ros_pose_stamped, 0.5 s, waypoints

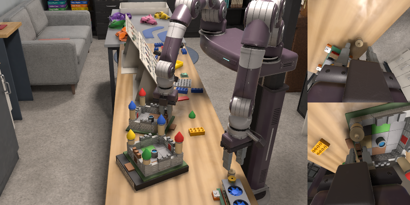R 428 62 68, -9 -11 -99, 75 -66 0, 23. L 353 441 64, 0 0 -100, -100 -9 0, 48. Base. Camera 940 1109 770, -35 -80 -48, -92 40 0
right_pose: {position: {x: 0.4282, y: 0.0618, z: 0.0684}, orientation: {x: 0.909, y: 0.410, z: -0.063, w: 0.030}}
right_gripper: {position: 0.0226}
left_pose: {position: {x: 0.3526, y: 0.4407, z: 0.0644}, orientation: {x: -0.739, y: 0.674, z: 0.000, w: 0.000}}
left_gripper: {position: 0.0479}
base: {forward: 0.0000, left: 0.0000, turn_left: 0.000}

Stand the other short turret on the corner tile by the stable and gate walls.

right_pose: {position: {x: 0.3993, y: 0.0008, z: 0.1316}, orientation: {x: 0.909, y: 0.410, z: -0.063, w: 0.028}}
right_gripper: {position: 0.0496}
left_pose: {position: {x: 0.3510, y: 0.4409, z: 0.0234}, orientation: {x: -0.736, y: 0.677, z: -0.002, w: 0.001}}
left_gripper: {position: 0.0315}
